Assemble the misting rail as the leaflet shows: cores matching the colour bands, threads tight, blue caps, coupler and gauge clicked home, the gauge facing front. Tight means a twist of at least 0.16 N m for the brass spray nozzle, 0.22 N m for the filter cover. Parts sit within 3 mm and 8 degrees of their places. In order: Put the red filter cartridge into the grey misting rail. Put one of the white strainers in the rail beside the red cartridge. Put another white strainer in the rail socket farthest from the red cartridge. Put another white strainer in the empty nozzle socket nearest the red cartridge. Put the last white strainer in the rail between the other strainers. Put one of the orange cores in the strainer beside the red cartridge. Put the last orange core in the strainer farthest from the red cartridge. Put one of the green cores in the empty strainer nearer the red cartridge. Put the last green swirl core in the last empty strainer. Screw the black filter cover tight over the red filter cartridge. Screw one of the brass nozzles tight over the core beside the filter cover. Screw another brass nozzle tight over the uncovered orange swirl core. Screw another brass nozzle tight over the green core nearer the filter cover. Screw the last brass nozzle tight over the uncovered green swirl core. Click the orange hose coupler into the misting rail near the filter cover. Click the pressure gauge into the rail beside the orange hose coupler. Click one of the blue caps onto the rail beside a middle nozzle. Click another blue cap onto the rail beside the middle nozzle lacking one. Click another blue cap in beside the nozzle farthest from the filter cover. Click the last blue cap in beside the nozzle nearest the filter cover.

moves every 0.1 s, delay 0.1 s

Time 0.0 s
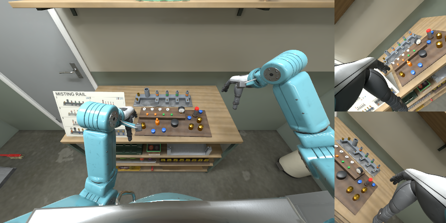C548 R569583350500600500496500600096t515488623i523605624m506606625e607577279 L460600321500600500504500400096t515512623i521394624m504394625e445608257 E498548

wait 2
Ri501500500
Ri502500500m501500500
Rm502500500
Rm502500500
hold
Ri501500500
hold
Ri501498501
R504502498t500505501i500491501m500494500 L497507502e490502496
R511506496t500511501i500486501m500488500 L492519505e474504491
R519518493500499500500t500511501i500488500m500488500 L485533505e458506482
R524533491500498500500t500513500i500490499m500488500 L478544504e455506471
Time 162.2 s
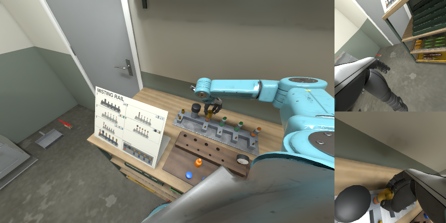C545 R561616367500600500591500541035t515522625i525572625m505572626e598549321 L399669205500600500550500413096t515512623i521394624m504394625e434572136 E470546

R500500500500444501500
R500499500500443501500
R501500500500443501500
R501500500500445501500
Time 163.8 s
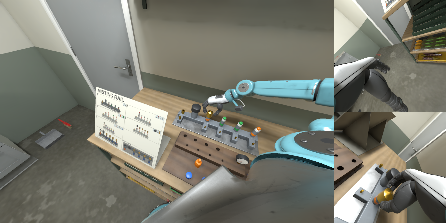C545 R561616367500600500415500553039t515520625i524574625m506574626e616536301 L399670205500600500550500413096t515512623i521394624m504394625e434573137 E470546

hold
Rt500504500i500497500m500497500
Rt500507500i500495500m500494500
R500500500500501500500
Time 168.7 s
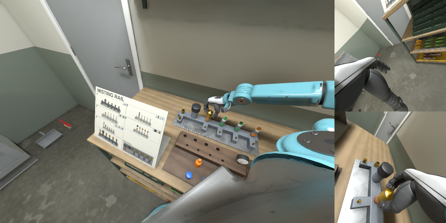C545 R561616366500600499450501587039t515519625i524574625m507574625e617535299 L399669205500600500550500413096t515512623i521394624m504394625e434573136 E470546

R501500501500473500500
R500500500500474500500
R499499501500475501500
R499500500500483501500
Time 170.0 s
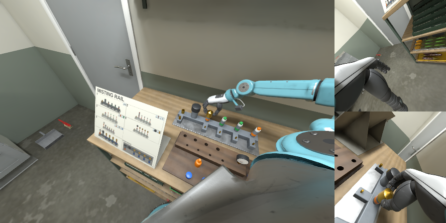C545 R561616367500600500416500554030t516524625i523569625m507569625e616536301 L399669205500600500550500413096t515512623i521394624m504394625e434573136 E470546

R500501500500511499500i500496501
R501501499500519499500t500505499i500499500m500497499
R501500499500524500500t501514497i499496499m500493498
R500500499500525500500t502520495i499492497m500489497
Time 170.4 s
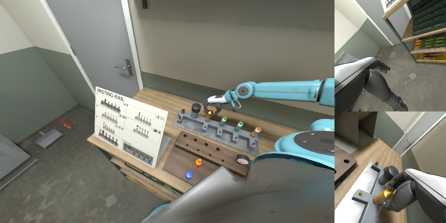C545 R561616367501600500428501569029t515524624i524568626m506569626e617535300 L399669205500600500550500413096t515512623i521394624m504394625e434573136 E470546

R500500500500525500500t502520494i499491497m499488496
R500500500500526500500t503522493i499489496m499486495
R500500500500531500500i498490497
R500500500501537500500
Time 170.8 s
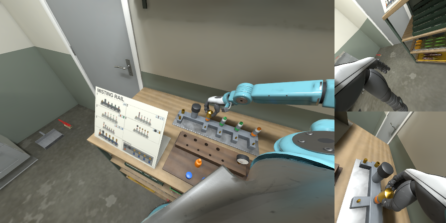C545 R561616366501600499458501591025t515527624i524567625m506568625e617534299 L399669205500600500550500413096t515512623i521394624m504394625e434573136 E470546

R500499500501541500500
R500499501501547500500
R500499501500552500500
R500499501500554500500
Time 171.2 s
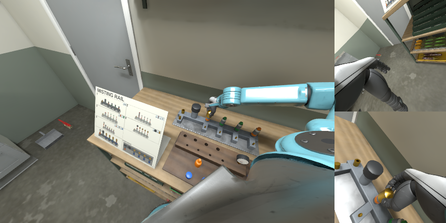C545 R561616367500600500510500600025t515527624i524567625m506568625e614539304 L399669205500600500550500413096t515512623i521394624m504394625e434573136 E470546

R500499500500554500500
R500500500500554500500
R500500500500555499500e467518529
R500499500500555499500
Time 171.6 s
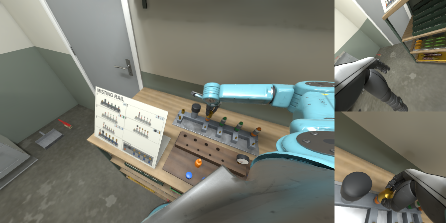C545 R561616367499600500583501556025t516527624i524567625m505567625e604549316 L399669205500600500550500413096t515512623i521394624m504394625e434573136 E470546

R500499500499554499500
R500500499499554500500t501521493e472508518
R500499499500549500500e477497516
R500499499500530499500
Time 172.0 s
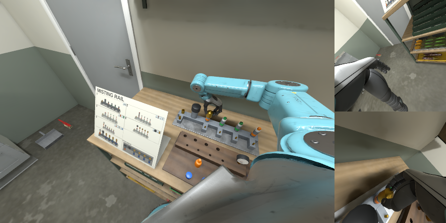C546 R561616367499600500599501490025t516527624i524567625m505567625e590555325 L399669205500600500550500413096t515512623i521394624m504394625e434573136 E470546

hold
hold
Rt500521494m500488496
Rt500510498i499495499m500494498
R500499499500498500500t500499500i500501500m500501500
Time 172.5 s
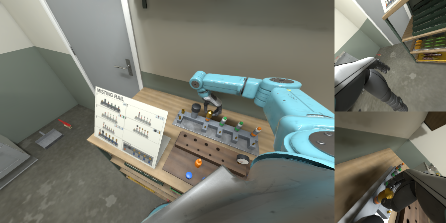C546 R561616367500600500593500464025t516527624i524567625m506567625e587553327 L399669205500600500550500413096t515512623i521394624m504394625e434572136 E470546

R500499499500496500500
R499500499500490500500t500499500i500502500m500502500
R500500500500472501500t500499500i500502500m500502500
R500500500500454501500t500497500i500503500m500503500
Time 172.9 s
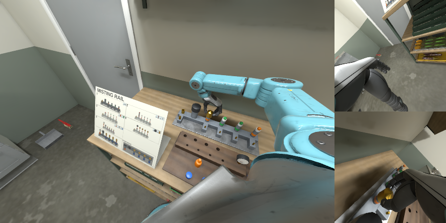C545 R561616367500600500597500474030t516524624i524570625m505569626e587553327 L399669205500600500550500413096t515512623i521394624m504394625e434572136 E470546

R500500500500445500500t499495500i500505500m500505500
R500500499500444500500i500503500m501504500e531484479
R500500499500444500500
R500500500500444501500
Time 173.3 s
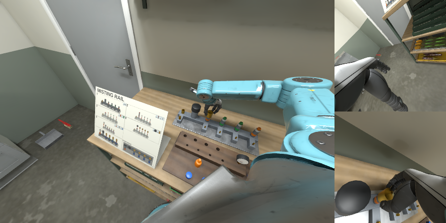C545 R561616367500600500587500550039t516520624i524574625m506574626e598549321 L399669205500600500550500413096t515512623i521394624m504394625e434573136 E470546

R501500500500443501500
R501500500500443501500
R500500499500443501500
R500500499500445501500
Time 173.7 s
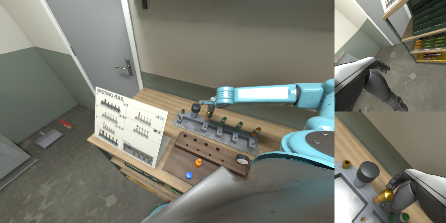C545 R561616367501600499522501598039t515519624i524574625m506574626e612542307 L399670205500600500550500413096t515512623i521394624m504394625e434573137 E470546

R501499501500454501500
R501499501500464501500
R501499501500469501500
R501500501500470501500e499492501 Le499500500
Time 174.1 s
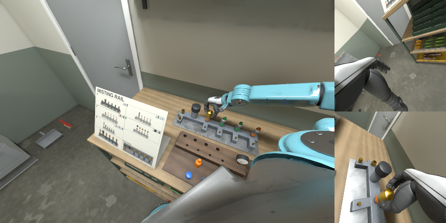C545 R561616366501600499459501591039t515519624i524574625m506574626e617536299 L399670205500600500550500413096t515512623i521394624m504394625e434573136 E470546

R501500502500472501500
R501500501501474500500
R500499501501474500500
R500500500500475500500
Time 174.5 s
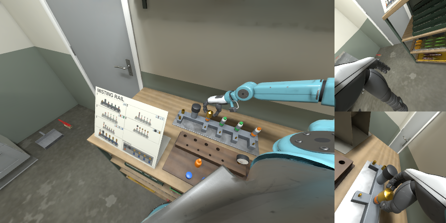C545 R561616367501600500427500569040t515519624i524574625m506574626e617534300 L399669205500600500550500414096t515512623i521394624m504394625e434572136 E470546

R499500500500483501500
hold
hold
hold
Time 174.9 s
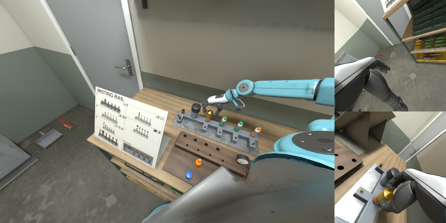C545 R561616367500600500415500553040t515519624i524574625m506574626e616536301 L399669205500600500550500413096t515512623i521394624m504394625e434573136 E470546

Rt500503500i500498500m500497500
Rt500506500i500495500m500494500
R500500500500501500500
Rt500505500i500495500m500494500
R500500500500501500500t500499500i500495500m500494500
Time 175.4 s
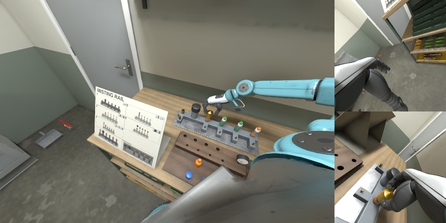C545 R561616367500600500416500554030t515524624i524569625m506569626e616536301 L399669205500600500550500413096t515512623i521394624m504394625e434573136 E470546

R500500500500503500500i500495500m500499500
R500500500500511500500t500509498i499497499m500496498
R501501499499519499500t501519495i499494498m500493496
R501500499500524500500t502523494i499493497m499491496
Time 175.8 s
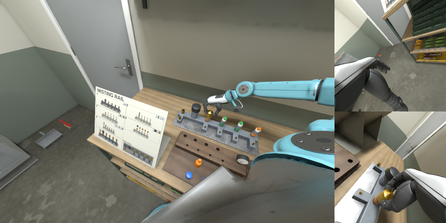C545 R561616367500600500420500560029t515523624i524567626m507567626e616535301 L399669205500600500550500413096t515512623i521394624m504394625e434572136 E470546

R500500499500525500500t502516496i499493498m499492497
R500500500500525500500t503517496i499491498m499490497
R500500500500526500500t503520494i498489497m500488496
R500500500500531500500t503522494
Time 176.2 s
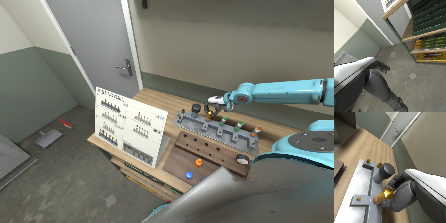C545 R561616367500600500449500586026t515526624i524568625m506567625e617533299 L399669205500600500550500413096t515512623i521394624m504394625e434573136 E470546

R499500500500537500500
R500500500500541500500
R500500500500547500500
R500500500500552500500
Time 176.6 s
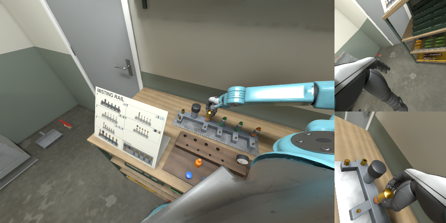C545 R561616367500600499500501600026t515527624i524568625m506567625e616536302 L399669205500600500550500413096t515512623i521394624m504394625e434573136 E470546

R499500500500554500500
R500500500500555500500e471527532
R500500500500555499500
R500500500499554499500
